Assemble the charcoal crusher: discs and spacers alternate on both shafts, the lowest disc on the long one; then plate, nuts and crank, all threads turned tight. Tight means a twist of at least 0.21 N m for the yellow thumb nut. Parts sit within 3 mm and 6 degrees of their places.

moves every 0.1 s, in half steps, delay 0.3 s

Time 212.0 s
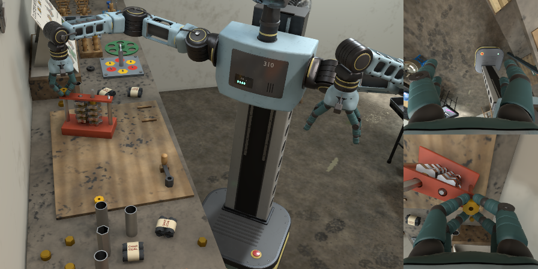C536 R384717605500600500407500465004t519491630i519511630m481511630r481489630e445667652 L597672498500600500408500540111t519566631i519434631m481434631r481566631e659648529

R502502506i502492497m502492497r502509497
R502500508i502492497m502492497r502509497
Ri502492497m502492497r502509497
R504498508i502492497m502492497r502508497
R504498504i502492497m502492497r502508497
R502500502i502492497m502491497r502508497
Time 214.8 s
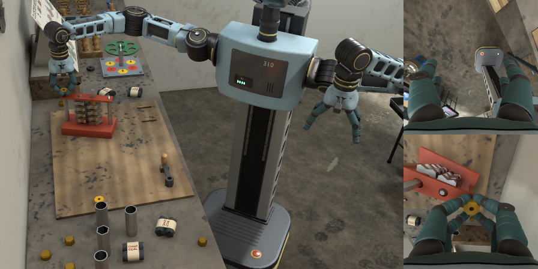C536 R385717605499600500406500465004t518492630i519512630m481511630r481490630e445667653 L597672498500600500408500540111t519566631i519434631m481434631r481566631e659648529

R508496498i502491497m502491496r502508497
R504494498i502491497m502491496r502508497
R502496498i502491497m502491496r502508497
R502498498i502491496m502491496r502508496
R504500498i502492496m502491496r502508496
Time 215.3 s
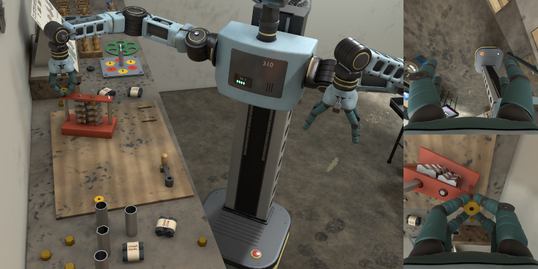C536 R385717605500600500406500465004t518492630i519512631m481512630r481490630e445667653 L596672498500600500408500540111t519566631i519434631m481434631r481566631e659648529

R504502500i502492496m502491496r502508496
R504504500i502492496m502491496r502508496
R502504500i502492497m502491497r502508497
R504504498i502492497m502491497r502508497
R506502496i502492497m502491496r502508497
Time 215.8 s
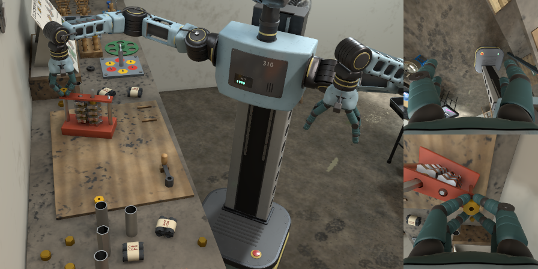C536 R385717605500600500406500465003t518492631i519511630m481511630r481490630e445667652 L597672498500600500408500540111t519566631i519434631m481434631r481566631e659648529

R504500496i502492497m502491496r502508497
R500500498i502492497m502491496r502508497
Ri502492497m502491496r502508497
Ri502492497m502491497r502508497
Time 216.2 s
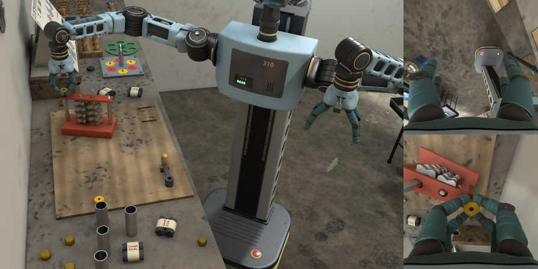C536 R385717605499600500406500465003t518492630i519511630m481511630r481490630e445667652 L597672498500600500408500540111t519566631i519434631m481434631r481566631e659648529

Ri502492498m502492497r502508497
R500502500i502493498m502492497r502509497
R502500498i502493497m502492496r502509496
R500498498i502493497m502492497r502509497
R500500498i502493497m502492497r502509497
R500502500i502493497m502492496r502509496
Ri502493497m502493497r502509496
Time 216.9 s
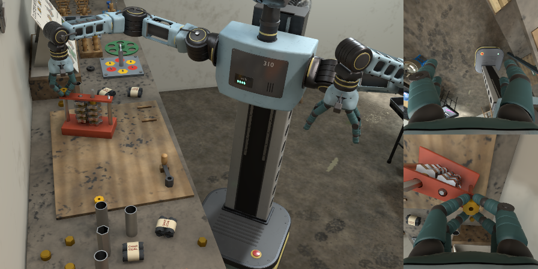C536 R385717605500600500406500465003t518491631i519511630m481511630r481489631e444667652 L597672498500600500408500540111t519566631i519434631m481434631r481566631e659648529

R502504500i502493497m502493497r502509496
Ri502493497m502493497r502509496
R500502498i502493497m502493497r502509496
R498500498i502493498m502492497r502509497
R498500500i502493498m502492497r502509497
R500502502i502493498m502493497r502509497
R500502502i502494497m502493497r502509496
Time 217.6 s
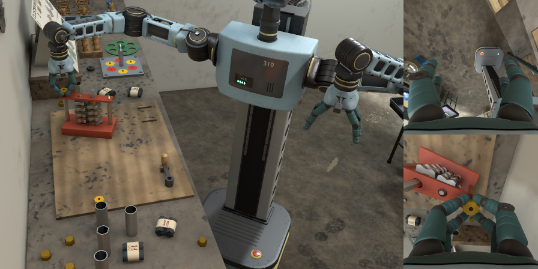C536 R384717605500600500406500465003t518491631i519511630m481511630r481489630e444667652 L597672498500600500408500540111t519566631i519434631m481434631r481566631e659648529

Ri502494497m502493497r502509496
Ri502494497m502493497r502509496
Ri502494497m502493497r502509496
Ri502493498m502493497r502509497
Ri502493498m502493497r502509497
R500502502498532500500i502493498m502493497r502509497
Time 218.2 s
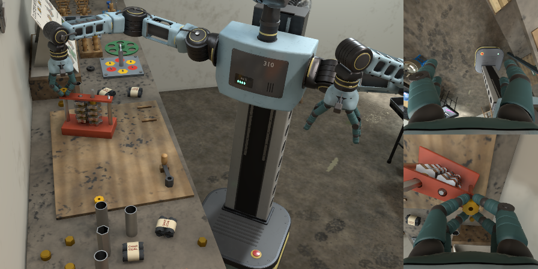C536 R384717605500600500406500465004t518491631i519511630m481510630r481489630e444667652 L597672498500600500408500540111t519566631i519434631m481434631r481566631e659648529

R498500502498576500500i502493497m502493497r502509496
R498500502498616500500i502494497m502493497r502509496
R498500502500634500500i502494497m502493497r502509496
R498500502500638500500i502494498m502493497r502509497
R500500502500640500500i502494498m502493497r502509497
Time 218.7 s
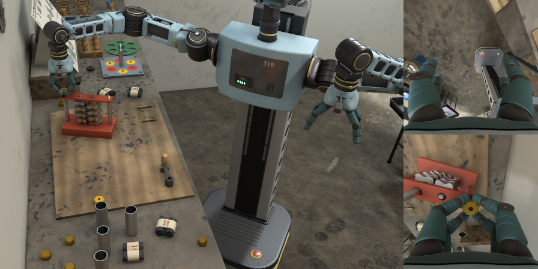C536 R384717605500600500401500488004t519491631i519511630m481510630r481489630e445667652 L597672498500600500408500540111t519566631i519434631m481434631r481566631e659648529

R500500502500640500500t499505498i502494498m502493497r502509497
R500500502500640500500i502494497m502493497r502509496
R500500502500640500500i502494497m502493497r502509496
R500500502500640500500i502494497m502493497r502509496e500504500
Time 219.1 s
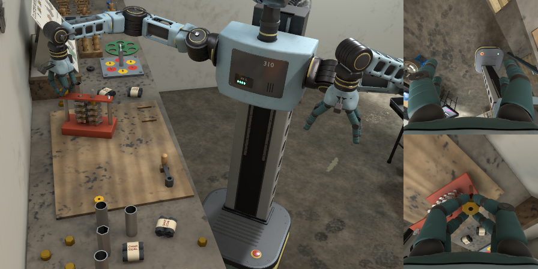C536 R384717605500600500422500563004t518491631i519511630m481510630r481489631e444667652 L597672498500600500408500540111t519566631i519434631m481434631r481566631e659648529

R500500502500640500500i502494498m502493497r502509497
R500500502500638500500i502494498m502493497r502509497
R500500502500638500500i502493498m502493497r502509497
R500500502500638500500i502493498m502492497r502509497
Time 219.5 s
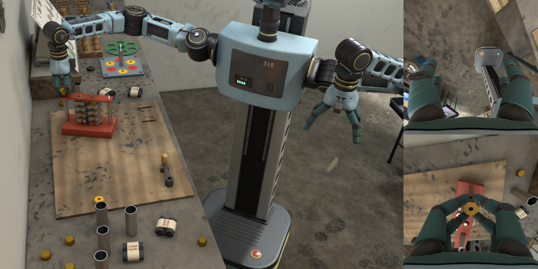C536 R384717605500600500493500600004t518491631i519511630m481511630r481489630e445666652 L597672498500600500408500540111t519566631i519434631m481434631r481566631e659648529

R500500502500638500500t500504498i502493497m502492497r502509496
R500500502500638500500i502493497m502492497r502509496
R502500502500640500500i502493497m502492496r502509496e498506500
R502500502500640500500i502493497m502492496r502508496
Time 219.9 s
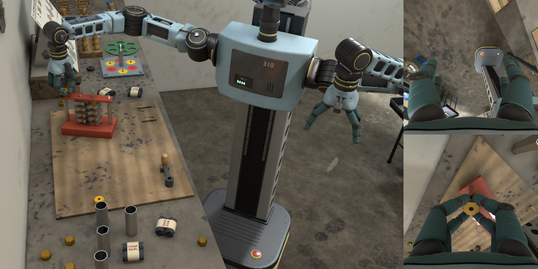C536 R384717605500600500567500574004t518491631i519511630m481511630r481490631e444666652 L597672498500600500408500540111t519566631i519434631m481434631r481566631e659648529

R502500502500640500500i502493497m502492496r502508496
R502500500500638500500i502493497m502492497r502508497
R502500500500638500500i502493497m502492497r502508497
R500500500498638500500i502493497m502492497r502508497
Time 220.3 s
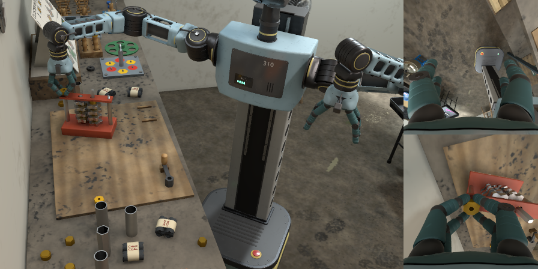C536 R384717605500600500600500502004t519492630i519511630m481511630r481490630e445667652 L597672498500600500408500540111t519566631i519434631m481434631r481566631e659648529

R500500500498638500500i502492497m502492497r502508497
R500500500498640500500i502493497m502492497r502508497
R500500500500640500500i502492497m502492497r502508497
R500500500500640500500i502493497m502493497r502507497
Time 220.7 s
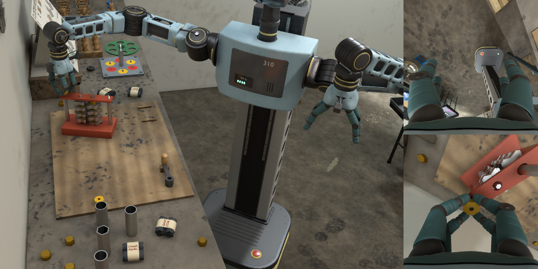C536 R384717605500600500570500429004t519492630i519511630m481511630r481490630e444667652 L597672498500600500408500540111t519566631i519434631m481434631r481566631e659648529

R500500500498638500500t500502499i501497499m501497499r501503499e498506500
R498500500498636500500t500499500i500501500m500501500r500499500
R498500500498574500500t500498500i500503500m500503500r500498500
R498500502500484500500t500496500i500505500m500505500r500496500
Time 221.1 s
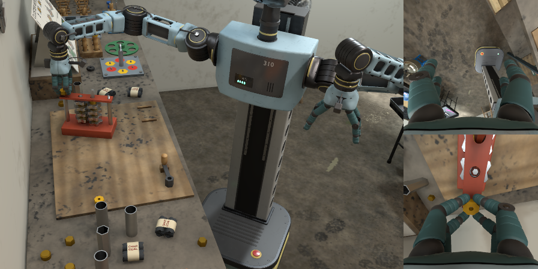C536 R384717605500600500496500400004t519491630i519511630m481511630r481489630e444666652 L597672498500600500408500540111t519566631i519434631m481434631r481566631e659648529

R500500502500408500500t500493500i500507500m500507500r500494500
R500500502500370500500t499492500i500507501m500504501r500493500
R502498502500360500500t499492500i500503501m500503501r500496500
R502498502500358502500t499496500
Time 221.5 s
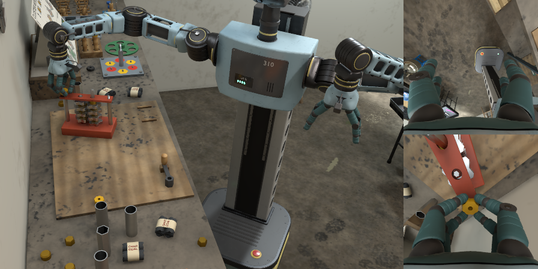C536 R384717605500600500465500406011t519487631i519515630m481514630r481486631e444667652 L597672498500600500408500540111t519566631i519434631m481434631r481566631e659648529

R504498502500358502500t500500501
R502498500500358502500
R502498500500360500500
R502498500500360500500
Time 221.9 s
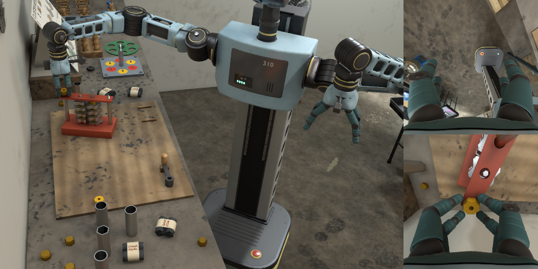C536 R384718605500600500544500410024t518479631i519519631m481518631r481481631e444666652 L597672498500600500408500540111t519566631i519434631m481434631r481566631e659648529

R502498502502360500500e498508498
R502498502500358502500
R502498500500358502500
R504498500500358500500
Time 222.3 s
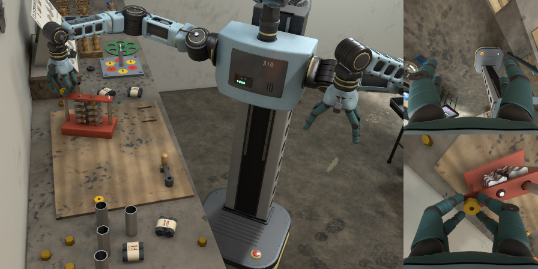C536 R384718605500600500596500471022t518481632i519519631m481518631r481481631e444666652 L597672498500600500408500540111t519566631i519434631m481434631r481566631e659648529

R504498502502358500500
R502498502500360500500
R502498502500360502500
R502498502500360502500
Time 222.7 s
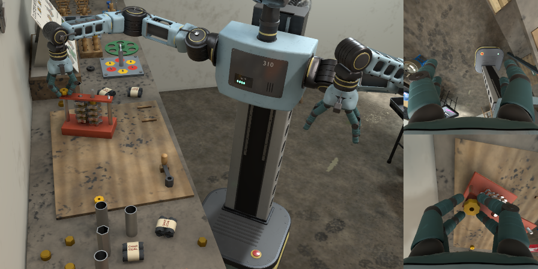C536 R384718605500600500586500551022t518481632i519519631m481518631r481481631e444667652 L597672498500600500408500540111t519566631i519434631m481434631r481566631e659648529

R502498502500358502500
R502498500500358500500
R502498500500358500500e498508498
R502498500500358500500
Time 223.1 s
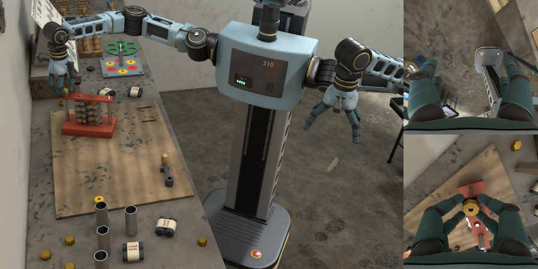C536 R384718605500600500521500598022t518481632i519519631m481518631r481481631e445666652 L597672498500600500408500540111t519566631i519434631m481434631r481566631e659648529

R502498502500360500500
R502498502500360500500
R504498502500360500500
R502498502500358500500t500504499i500498500m500499500r500501500
